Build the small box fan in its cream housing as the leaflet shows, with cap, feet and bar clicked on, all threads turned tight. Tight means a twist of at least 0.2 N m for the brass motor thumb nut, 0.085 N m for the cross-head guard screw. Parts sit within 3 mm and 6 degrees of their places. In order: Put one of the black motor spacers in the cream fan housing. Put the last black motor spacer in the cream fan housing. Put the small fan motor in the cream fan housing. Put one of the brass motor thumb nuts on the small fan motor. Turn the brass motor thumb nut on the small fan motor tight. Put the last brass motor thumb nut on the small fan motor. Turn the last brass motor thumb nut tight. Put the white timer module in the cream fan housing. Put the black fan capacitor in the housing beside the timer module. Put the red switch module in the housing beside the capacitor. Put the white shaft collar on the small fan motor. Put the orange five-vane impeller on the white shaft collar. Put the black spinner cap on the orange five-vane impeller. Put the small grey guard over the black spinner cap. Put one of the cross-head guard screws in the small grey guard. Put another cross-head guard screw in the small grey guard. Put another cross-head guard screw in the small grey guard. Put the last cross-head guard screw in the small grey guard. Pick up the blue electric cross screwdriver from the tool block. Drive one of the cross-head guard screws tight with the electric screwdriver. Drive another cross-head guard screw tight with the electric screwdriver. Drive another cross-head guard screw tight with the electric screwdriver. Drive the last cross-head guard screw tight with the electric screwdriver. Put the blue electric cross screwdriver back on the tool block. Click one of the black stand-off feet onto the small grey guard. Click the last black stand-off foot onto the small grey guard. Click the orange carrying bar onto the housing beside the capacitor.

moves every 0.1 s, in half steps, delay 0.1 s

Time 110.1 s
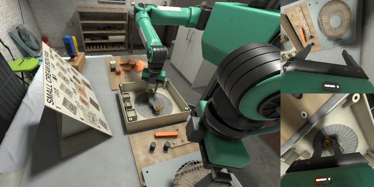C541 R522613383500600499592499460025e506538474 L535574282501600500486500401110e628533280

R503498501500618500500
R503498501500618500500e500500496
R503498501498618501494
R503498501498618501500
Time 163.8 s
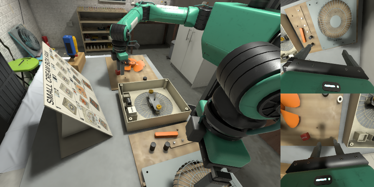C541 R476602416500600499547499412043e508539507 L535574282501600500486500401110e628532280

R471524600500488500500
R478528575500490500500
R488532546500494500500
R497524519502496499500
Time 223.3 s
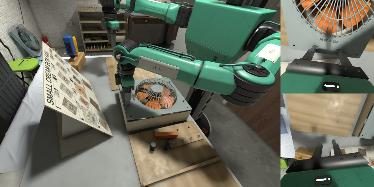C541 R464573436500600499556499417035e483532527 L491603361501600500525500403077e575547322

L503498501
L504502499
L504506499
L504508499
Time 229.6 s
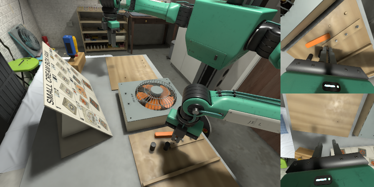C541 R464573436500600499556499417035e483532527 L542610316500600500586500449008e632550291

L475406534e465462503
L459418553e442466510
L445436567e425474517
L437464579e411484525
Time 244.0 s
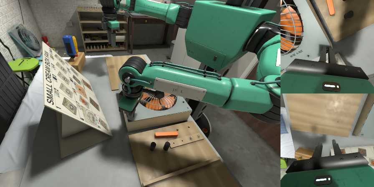C541 R464573437500600499556499417035e483532527 L498605333500600501461501408008e589548310

hold
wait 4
L502498499500500500510
hold
hold
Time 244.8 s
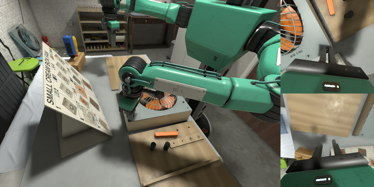C541 R464573437500600499556499417035e483532527 L498605333500600501461501408018e589548310

hold
L504496500
L510486498
L518476497
L542478492
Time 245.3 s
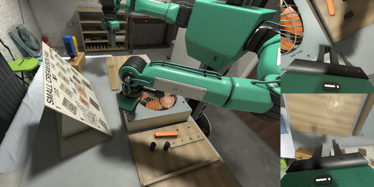C541 R464573437500600499556499417035e483532527 L499604333500600501461501408018e590547309

L570488487500500500504
L594498482
L604500480
L608502479
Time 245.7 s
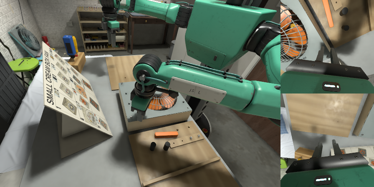C541 R464573436500600499556499417035e483532527 L513602330500600500461500408022e605548300

L609504481
L609508481
L609510481
L609514481e596498477
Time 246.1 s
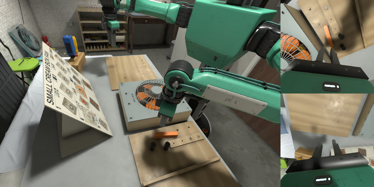C541 R464573437500600499556499417035e483532527 L535603326500600500461500408022e626549292

L607520481
L598530483
L587536485
L560540489
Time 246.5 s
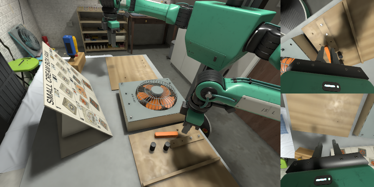C541 R464572436500600499556499417035e483533527 L556608322500600501461500408022e646550289

L532534494
L513522499
hold
hold
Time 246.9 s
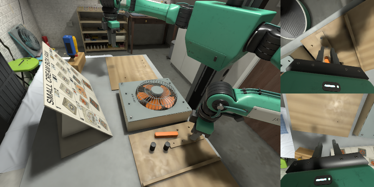C541 R464573436500600499556499417035e483533527 L562615321500600501461501408022e650552290

hold
hold
L500498500
L498498501
hold
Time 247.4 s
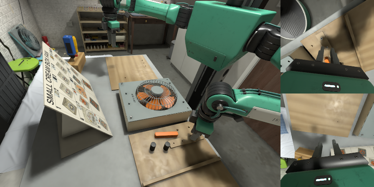C541 R464573436500600499556499417035e483533527 L562614321500600501461501408022e650552290

hold
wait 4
Re499492498 L501512504e494498502
L501524504
L503528503
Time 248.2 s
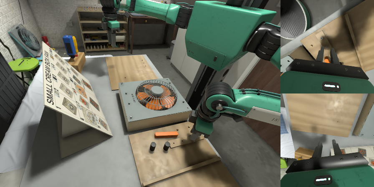C541 R464572436500600499556499417035e483531527 L562616321500600501461501408022e649551290

L503526501
L500514500
hold
hold
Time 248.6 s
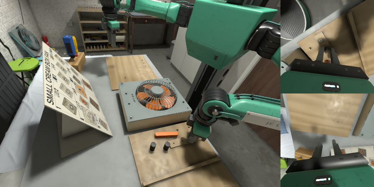C541 R464573436500600499556499417035e483532527 L562621321500600501461501408022e649553290

L503498503500500500478
L503498501
hold
hold
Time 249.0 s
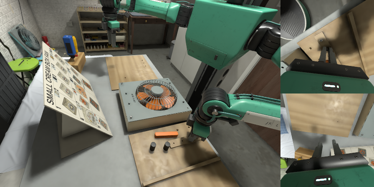C541 R464573436500600499556499417035e483532527 L562620321500600501461501408008e649553290

hold
hold
L501482502
L501466502
L501448504
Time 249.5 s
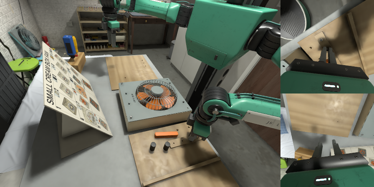C541 R464573436500600499556499417035e483532527 L562617321500600501461501408008e649552290

L501438508
L502428527
L503428551
L502446577e463482500
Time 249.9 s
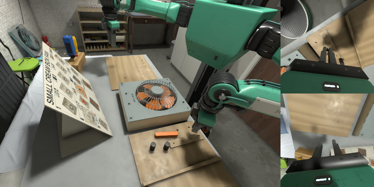C541 R464573436500600499556499417035e483532527 L562604327500600501461501408008e648548289

L503470594e451488500
L502492598
L502504592
L501508566
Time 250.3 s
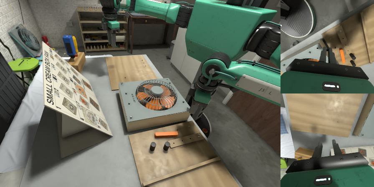C541 R464573436500600499556499417035e483532527 L562601346500600500461500408008e637547290

L504512542
L504508520
hold
hold
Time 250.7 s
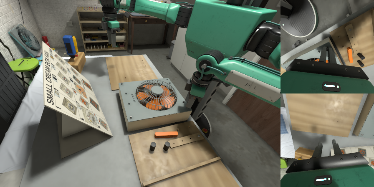C541 R464573436500600499556499417035e483532527 L563602351501600501461501408008e633549291

hold
hold
hold
L503500501
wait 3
L502500499
L502504499
L503508501
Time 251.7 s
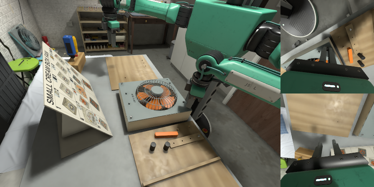C541 R464573436500600499556499417035e483532527 L563603351501600501461501408008e633549291

L503508501
L503508501
L502508499
L502506499
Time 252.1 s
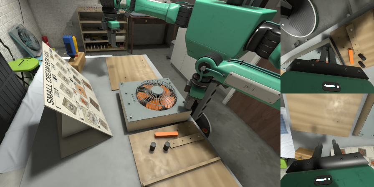C541 R464573436500600499556499417035e483532527 L563605351501600501461501408008e634550291

hold
hold
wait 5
L503498501500500500510
hold
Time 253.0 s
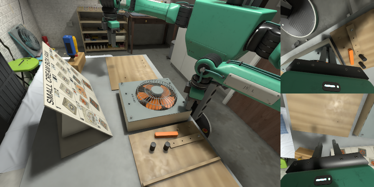C541 R464573436500600499556499417035e483532527 L563605351501600501461501408009e634550291

hold
hold
L502496499
L503484497
L505468491
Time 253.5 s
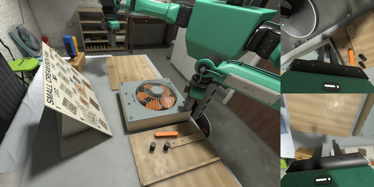C541 R464573436500600499556499417035e483532527 L563604351501600501461501408018e634550291

L516468464
L526478430500500500504
L533496405
L537510399
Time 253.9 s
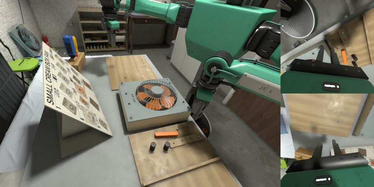C541 R464573437500600499556499417035e483532527 L567600339501600501461501408022e646547289

L533540414
L522566437
L512568465
L507552486e507510502
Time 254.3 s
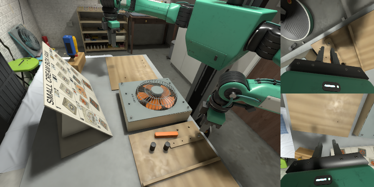C541 R464573436500600499556499417035e483532527 L571611324501600501461502408022e658550290

L504526499
hold
L501498502
hold
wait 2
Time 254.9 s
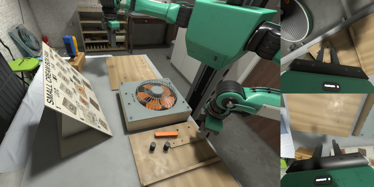C541 R464573436500600499556499417035e483532527 L572615324501600501461501408022e658550290

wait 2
L501512502
L501524502501502502500
L501528502
L503524501
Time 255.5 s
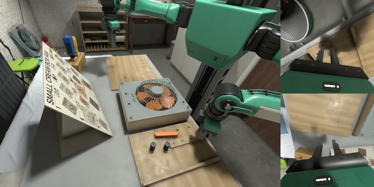C541 R464573436500600499556499417035e483532527 L571619324500600502460501408022e658552290

hold
hold
L500498500
L500500500500498500478
hold
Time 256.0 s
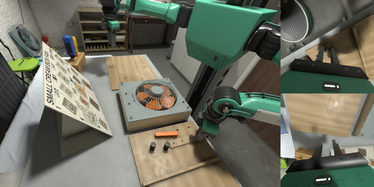C541 R464573436500600499556499417035e483532527 L571620324500600501461501408022e658553290

L503498501
hold
hold
hold
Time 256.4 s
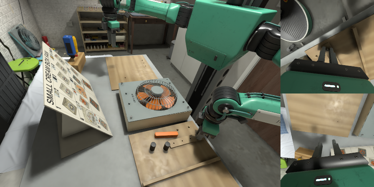C541 R464573436500600499556499417035e483532527 L572620324500600501461501408008e658553290

hold
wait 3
L501482502
L501464502
L500442504
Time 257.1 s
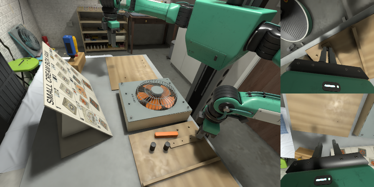C541 R464573436500600499556499417035e483532527 L571617324500600502461501408008e658552290

L498430512
L493418531
L486416551
L479426573e436474495
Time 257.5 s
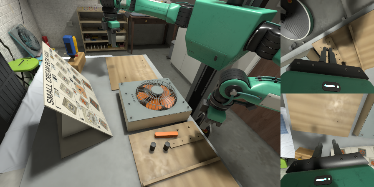C541 R464573436500600499556499417035e483532527 L570601330500600501461501408008e654547289

L475444589
L473460599
L470470604
L470482604
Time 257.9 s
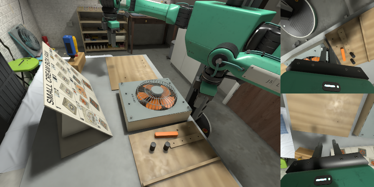C541 R464573436500600499556499417035e483533527 L564592349500600501461501408008e636544290

L471490606
L471496606
L470500609
L469502607
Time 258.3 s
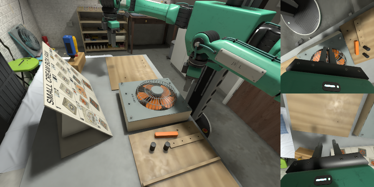C541 R464573436500600499556499417035e483533527 L558591371501600501461501408008e612545296

L471506606e389500557
L473510605
L472516604
L474530596
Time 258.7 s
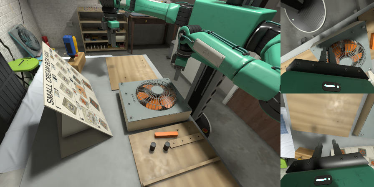C541 R464573437500600499556499417035e483532527 L552594393501600501461501408008e590545309

L477538584
L486540557
L496534527
L501520508
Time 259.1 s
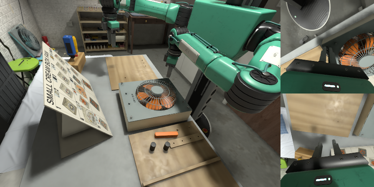C541 R464573437500600499556499417035e483532527 L548601406501600501461501408008e579551318

hold
hold
L502498499
hold
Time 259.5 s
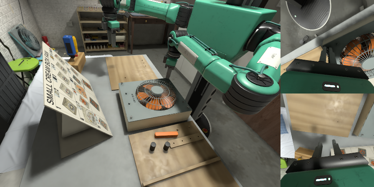C541 R464573437500600499556499417035e483532527 L548602407501600501461501408008e579551319

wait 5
L504498499
hold
hold
hold
L502500499498502501500
L501504497
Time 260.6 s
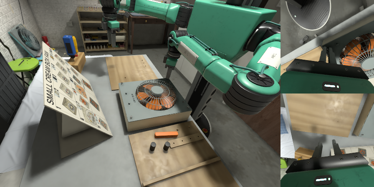C541 R464573437500600499556499417035e483532527 L548602406501600501461501408008e579551319

L501508497
L501508497
L502508499
L502508499
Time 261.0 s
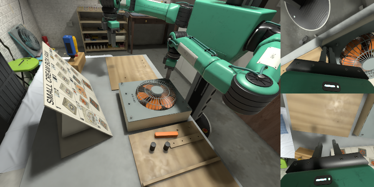C541 R464573437500600499556499417035e483532527 L548604406500600500460501408008e580552319

L504508499
L502498499
hold
hold
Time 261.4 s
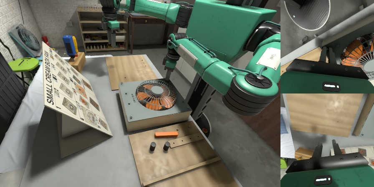C541 R464573437500600499556499417035e483532527 L548605406501600500460501408008e580553319

hold
hold
hold
L504500499500500500510
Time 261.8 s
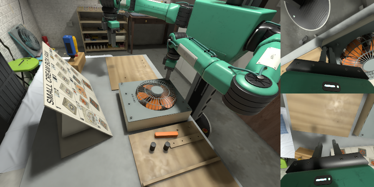C541 R464573437500600499556499417035e483532527 L548605406500600500460500408008e580552319

hold
R502498499500500500523
R494488500500512500500 L502486499
R479472502500534500500 L502468499500498500500
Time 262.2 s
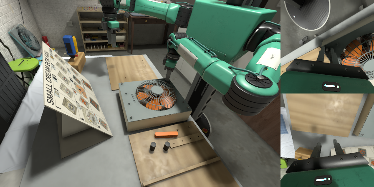C541 R463572437500600499553499415058e483532527 L548604406501600500460501408018e580552318

R452462504500558500500 L501446487
R422464505500580500500 L499428470500496500500
R403472504500594500500 L497424443500494500500
R396480504501598502500e490484463 L494432419500494500500
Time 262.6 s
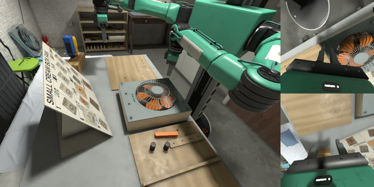C541 R448566438501600499503499400058e482530523 L547591400500600500463500407018e583545314

R395486505501598502500 L493446402500494500500
R393488506501598502500 L494456393499494498500
R391492507501598502500 L493464391
R392494509501598502500 L491472390500496500500
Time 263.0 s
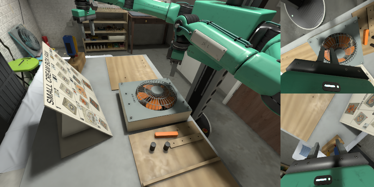C541 R426564439501600499438500422058e479528514 L545582378501600500466501406018e598540303

R393494508501596502500 L491476390500494500500
R397494506501592502500 L493480389498492501500e567490467
R413496504501578502500 L492482387498494501500e562490471
R438496505501558504500 L492484387498494501500
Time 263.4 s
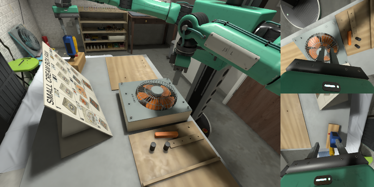C541 R405563441502600498403502475058e477525497 L542577355501600500471501404018e612538296

R465498503501534504500 L494486388500494500500
L492488387500494500500
L492490387498494501500
L492492387498494501500
